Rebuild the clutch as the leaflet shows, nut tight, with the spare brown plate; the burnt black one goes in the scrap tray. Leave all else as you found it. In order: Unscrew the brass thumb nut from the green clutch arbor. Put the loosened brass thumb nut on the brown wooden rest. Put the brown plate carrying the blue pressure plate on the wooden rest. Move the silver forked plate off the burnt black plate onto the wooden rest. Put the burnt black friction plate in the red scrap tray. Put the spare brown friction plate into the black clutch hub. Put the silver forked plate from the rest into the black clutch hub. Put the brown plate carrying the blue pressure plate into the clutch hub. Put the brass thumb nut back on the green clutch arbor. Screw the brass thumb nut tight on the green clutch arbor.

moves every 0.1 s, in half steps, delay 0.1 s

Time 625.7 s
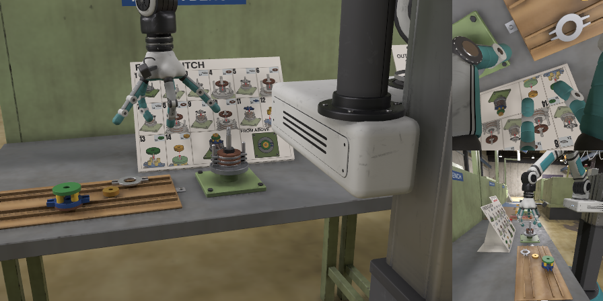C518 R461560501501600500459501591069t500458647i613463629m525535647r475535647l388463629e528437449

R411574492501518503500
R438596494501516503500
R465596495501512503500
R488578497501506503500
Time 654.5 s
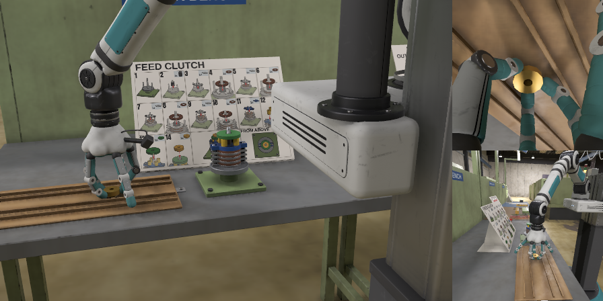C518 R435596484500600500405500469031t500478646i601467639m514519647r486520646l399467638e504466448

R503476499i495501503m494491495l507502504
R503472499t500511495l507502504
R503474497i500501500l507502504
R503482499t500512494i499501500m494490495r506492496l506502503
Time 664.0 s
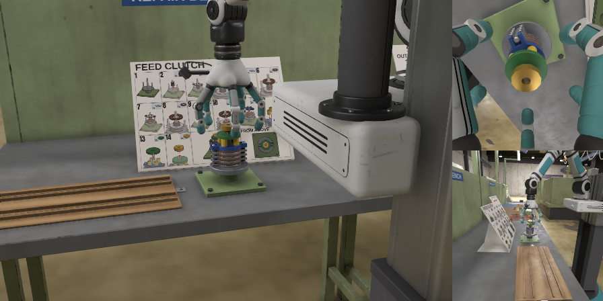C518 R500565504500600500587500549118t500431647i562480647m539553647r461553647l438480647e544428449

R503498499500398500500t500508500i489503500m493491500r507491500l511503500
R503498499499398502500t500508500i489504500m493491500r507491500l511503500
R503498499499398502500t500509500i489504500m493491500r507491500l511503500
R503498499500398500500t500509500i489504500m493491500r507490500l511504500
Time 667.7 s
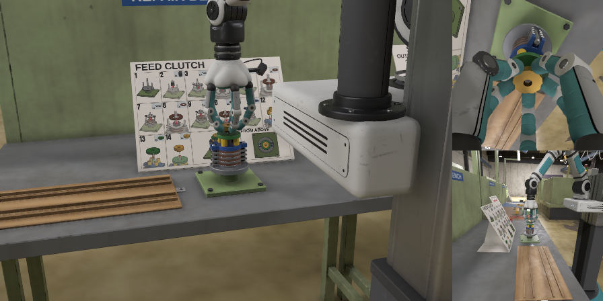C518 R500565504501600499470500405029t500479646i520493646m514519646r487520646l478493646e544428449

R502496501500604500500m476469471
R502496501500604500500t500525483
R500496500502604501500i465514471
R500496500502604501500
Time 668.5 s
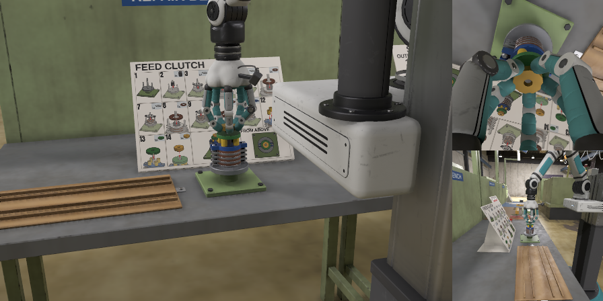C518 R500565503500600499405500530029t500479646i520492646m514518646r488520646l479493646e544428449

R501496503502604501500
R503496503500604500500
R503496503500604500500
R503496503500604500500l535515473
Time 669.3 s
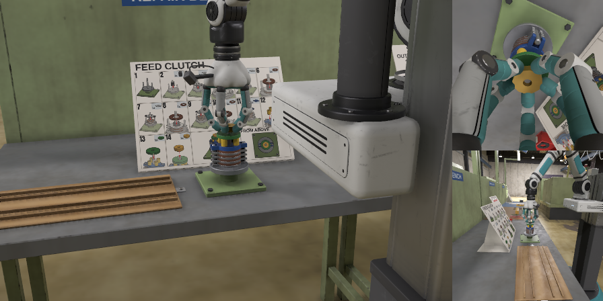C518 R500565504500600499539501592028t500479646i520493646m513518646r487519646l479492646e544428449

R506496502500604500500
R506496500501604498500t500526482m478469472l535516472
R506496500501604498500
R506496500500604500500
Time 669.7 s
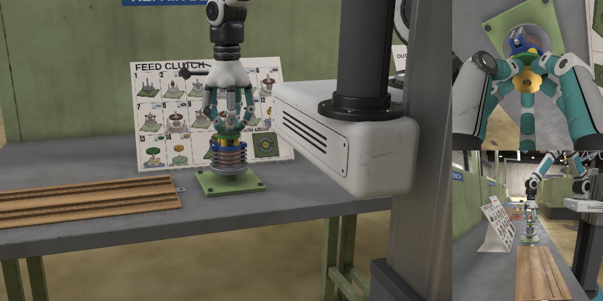C518 R500565504500600500589500546028t500479646i520493646m513518646r486519646l479492646e544428449

R504496500502604501500
R504496500502604501500
R504496500500600500500
R504496500500568500500t500526483i466516471l535517472
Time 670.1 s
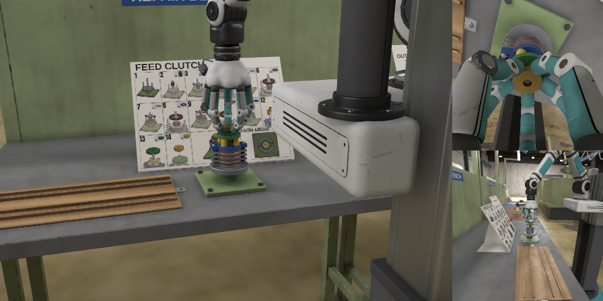C518 R500565504500600500592500461028t500479645i520493646m513518646r486519646l479492646e544428449

R505496498500528500500
hold
hold
R503496497501496498500t500516491i477510485m486479485r513477485l523511485
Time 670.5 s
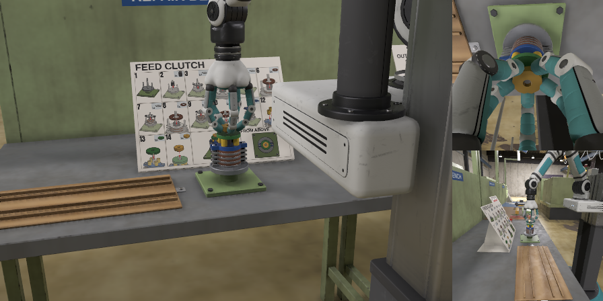C518 R500565504500600499576500435028t500479645i520493646m513519646r486519647l479492646e544428449

R503496497501494498500t500503499i496502498m497496498r503496498l505502498
R503496497502492501500t500499500i501500500m501500500r500501500l500501500
R503496497502488501500l500501500
R503498499500478500500t500500499m500500499r500500499l500501499
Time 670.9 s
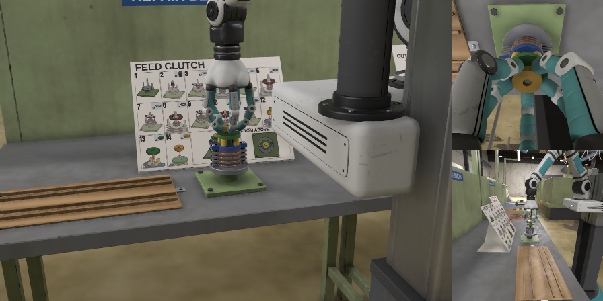C518 R500565504500600500578500437032t500477646i521493647m513520647r485520647l477491647e544428449

R503498499500464500500t500500499i500500499m500500499l500501499
R504498500500436500500t500497499i503499499m502503499r498503499l497500499
R503498497500410500500t500493500i508497500m504505500r497505500l493499500
R503498499500400500500t500491500l493500499
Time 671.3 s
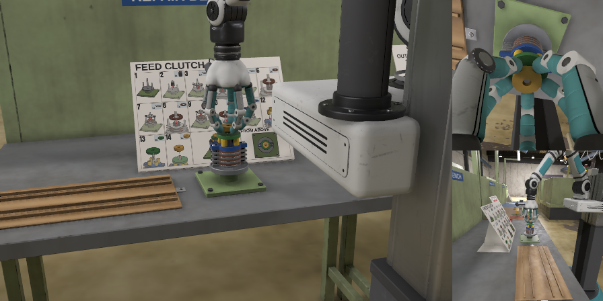C518 R500565504500600500589500455034t500476646i522493646m514521646r484521647l476491647e544428449

R503498499500398500500t500495501i505499501m503502501l496500500
R503498499500398500500t500499501r499500500l499500500
R503498499499398502500
R503498499499398502500l501500500
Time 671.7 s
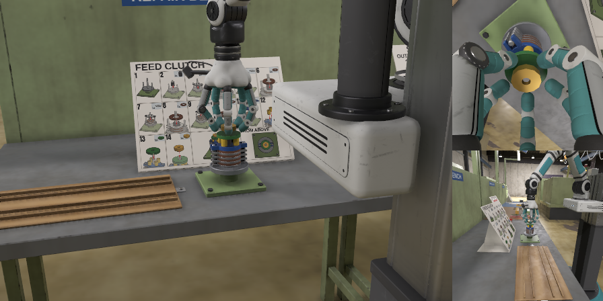C518 R500565504500600500593499537047t500468646i530491647m518525647r481526647l470491646e544428449

R503498499500398500500r501500500
R501498498500396500500
R501498498500396500500
R503498499500398500500
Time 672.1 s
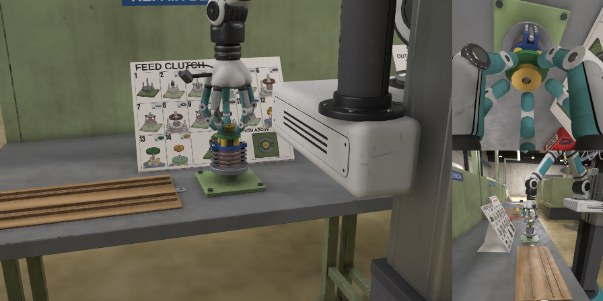C518 R500565504500600500540500592046t500469646i530491647m519525647r482525647l470491646e544428449

R503498499500398500500
R503498499500398500500
R503498499500398500500
R503498499500398500500
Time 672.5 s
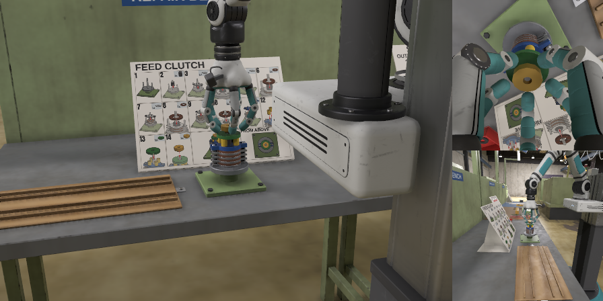C518 R500565504500600500464500593046t500469646i530491647m519525647r482525647l470491646e544428449

R503498497500398500500
R503498497500396500500
R503496499500396500500
R503496499500398500500
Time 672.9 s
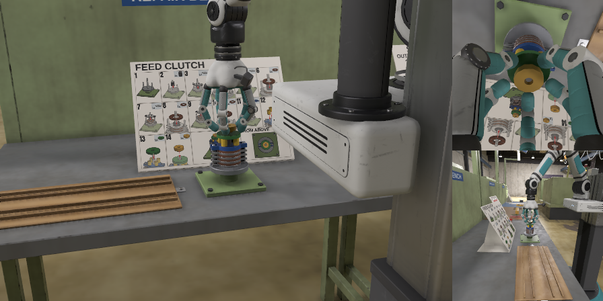C518 R500565504500600500409500541046t500469646i530491647m519525647r482525647l470491646e544428449

R501498498500398500500
R501498498500398500500
R503498499500398500500
R503498499500398500500
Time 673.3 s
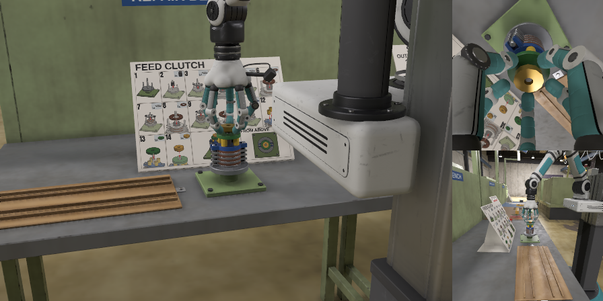C518 R500565504500600500406500466046t500469646i530491647m519525647r482525647l470491646e544428449

R503498499500398500500
R503498499500396500500
R503498499499396502500
R503498499499398502500
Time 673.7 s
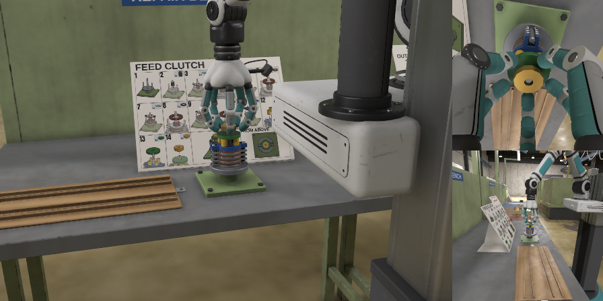C518 R500565504501600500457500410046t500469646i530491647m519525647r482525647l470491646e544428449

R503498499500398500500
R503498499500398500500
R501498498500424500500
R503498499502466501500
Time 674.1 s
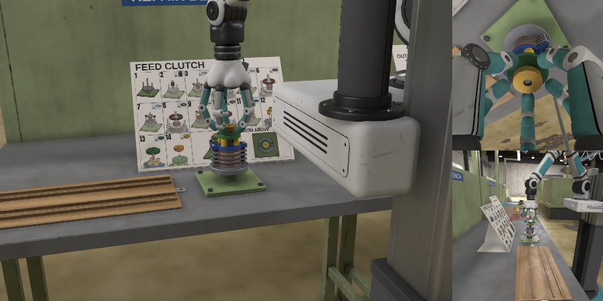C518 R500565504500600499533499405046t500469646i530491647m519525647r482525647l470491646e544428449

hold
hold
Ri499500500m499500500
R503498497500502500500t500504500i496501500m497497500r502497500l503501500
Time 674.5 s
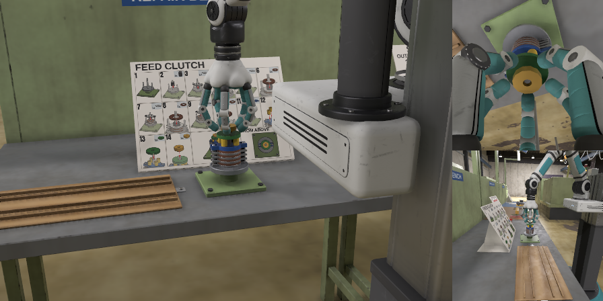C518 R500565504500600500546500411046t500469646i530491647m519525647r482525647l470491646e544428449

R503498497500506500500t500507500i493502500m495494500r504494500l506502500
R501498498500516500500t500510500i490503500m494492500r506492500l509503500
R501498498500532500500t500505500i494502500m497495500r503495500l504501500
R503498499500562500500t500505500i495502499r500499499
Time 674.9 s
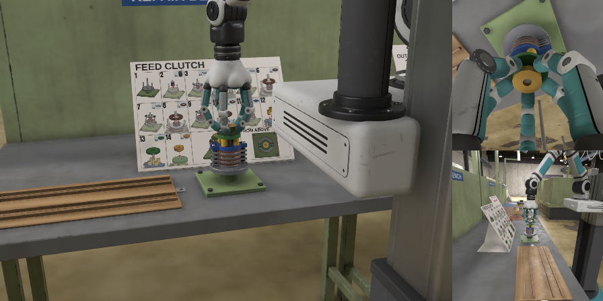C518 R500565504501600500538500408032t500477647i523493647m514520647r486521647l476492647e544428449

R503498499499590502500t500510495i485505492m490487492r509486492l514504493
R503498499500602500500t500519488i473509482m482476481r516475482l527508483
R503498499500602500500t500526483i465512473m477469472r522468473l535511475
R500498500502602501500t500526483i465512473m477469471r522467472l535512474
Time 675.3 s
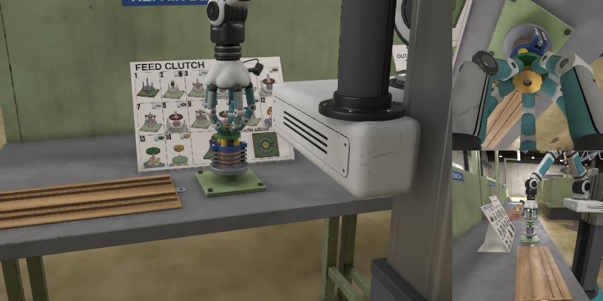C518 R500565504501600500473500404029t500479646i520493646m513518647r487520646l478492646e544428449

R502496501502604501500t500526483i465513472m477468471r521467472
R502496501500604500500
R502496501500604500500
R502496501500604500500
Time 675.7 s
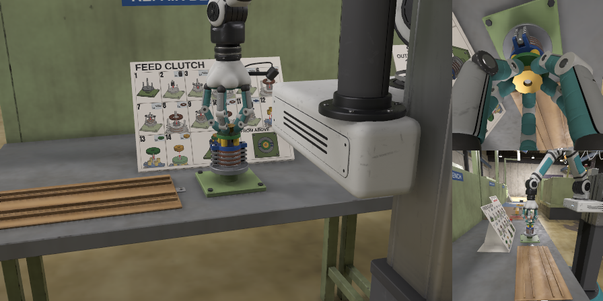C518 R500565504500600500418500442028t500479646i520492646m513518646r488520646l479493645e544428449

R502496501502604501500
R501496503502604501500
R501496503500604500500i465515472
R501496503500604500500
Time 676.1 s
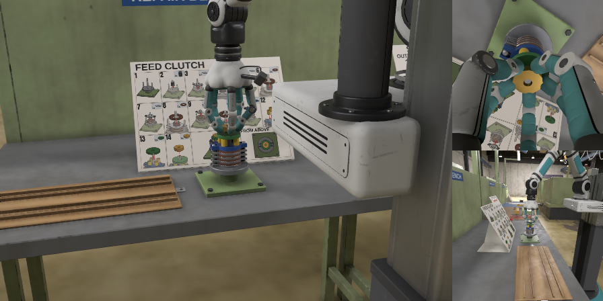C518 R500565503500600500404500526028t500479646i520492646m514518646r488520646l479493645e544428449

R501496503500604500500
R503496503500604500500r519466472l533513475
R503496503501604498500
R503496503503604499500
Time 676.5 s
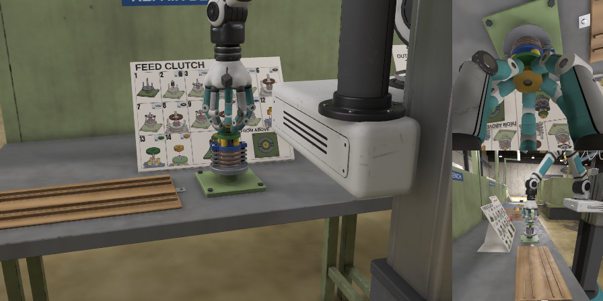C518 R500565503500600499451501587028t500479646i520492646m514518646r488519646l479493645e544428449

R503496503502604501500
R504496501500604500500t500526482i466516471m476469470l533514474
R506496502500604500500
R506496502500602500500
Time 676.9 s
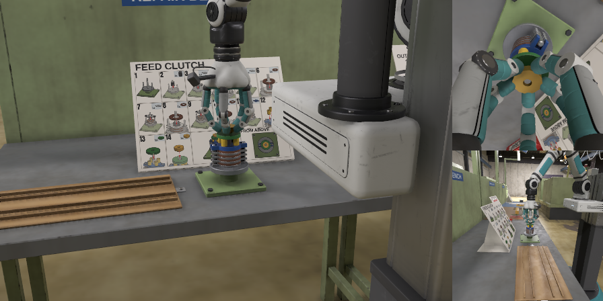C518 R500565504500600500526500596028t500479646i520493646m513518646r487519646l479492645e544428449

R506496502500602500500
R506496502500604500500
R506496500500604500500i466516473m478469471l533516474
R506496500500604500500
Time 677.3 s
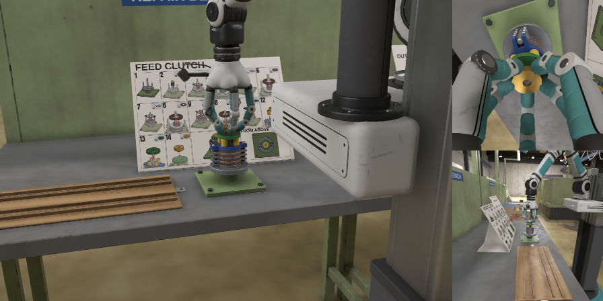C518 R500565504500600500581500558028t500479645i520493646m512518646r486519646l479492645e544428450

R504496500501604498500
R504496500501604498500
R504496500500604500500
R505496498502604501500
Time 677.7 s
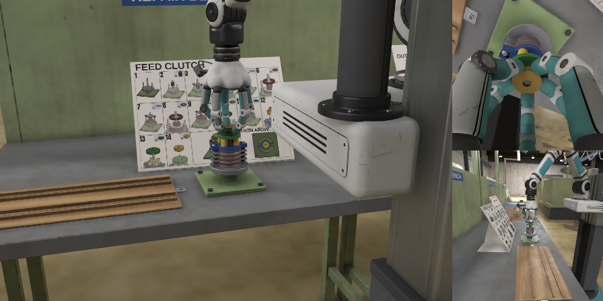C518 R500566504500600500597499474028t500479645i520493646m512519646r486519646l479492645e544429450

R505496498502576501500
R503496497500534500500t500526483i467515473m479468471l533517474
hold
hold
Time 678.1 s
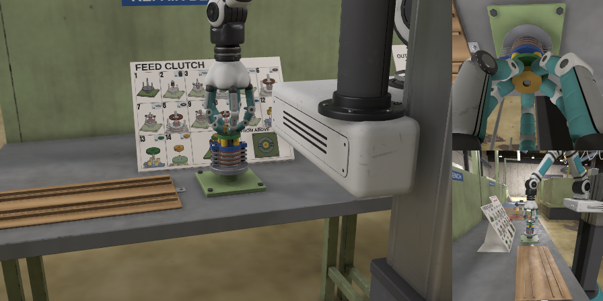C518 R500566504500600500576500435028t500479645i520493646m512519646r486519646l479492645e544428450

Rt500519489i475511483m484475481r516475482l525512483
R503496499500496500500t500506497i492504496m495492496r505492496l508504496
R503496499500492500500t500499500i500500501m500500501r500500501l500500501
R503496497502488501500i501500500m500501500r500500499l500501500
R503498497502478501500t500500499m500500499r500500499l500501499
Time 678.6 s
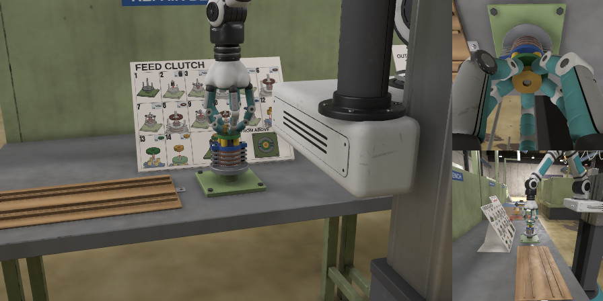C518 R500565504500600499578499437031t500477646i521493647m513520647r485520647l477491646e544428450

R503498499500464500500t500500499i500500499m500500499r500500499l500501499
R503498499500436500500t500498500i502499499m502502499r499502500l498500499
R503498499500412500500t500494500i507497499m505505499r497505499l494500499
R503498499500400500500t500492501i507498500m505505500r497505500l493500500
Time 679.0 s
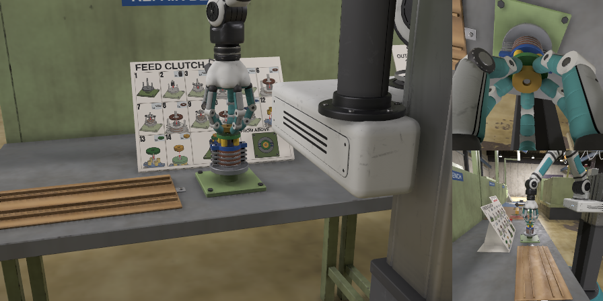C518 R500565504500600500593500463035t500475646i523493646m513521646r484521647l475490646e544428449

R503498499500398500500t500495501m503503501r498503501l496499501
R503498499499398502500r499501501l499500501
R503498499499396502500
R503498499500396500500
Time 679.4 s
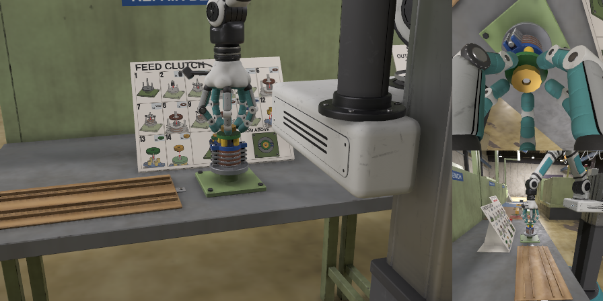C518 R500565504500600500593500537047t500469647i529491646m518526647r481526647l470490646e544428449

R503498499500398500500
R503498499500398500500
R503498499500398500500
R501496498500398500500
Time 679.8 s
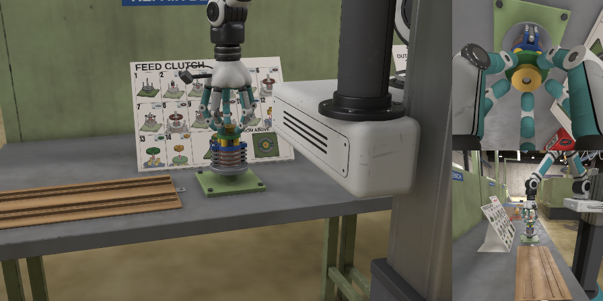C518 R500565504500600500540500592047t500469647i529491646m518526647r481525647l470491646e544428449

R501496498500398500500
R503498499500396500500
R503498499500396500500
R503498499500398500500
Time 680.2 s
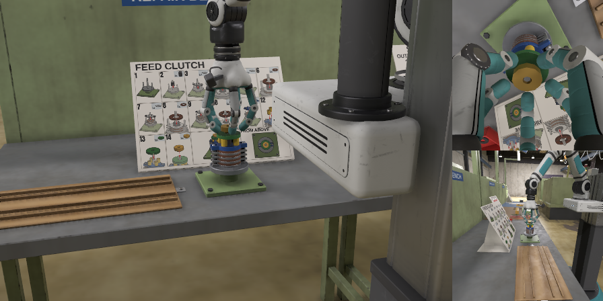C518 R500565504500600500473500596047t500469647i529491646m518526647r481525647l470491646e544428449

R503498497500398500500
R503498497500398500500
R503498499500398500500
R503498499500398500500
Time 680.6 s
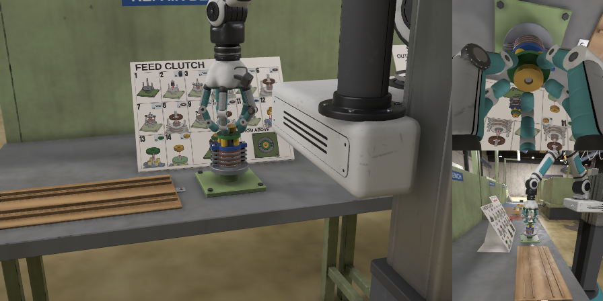C518 R500565504500600500409500541047t500469647i529491646m518526647r481525647l470491646e544428449

R503498499500398500500
R503498499500398500500
R503498499500396500500
R503498499500396500500
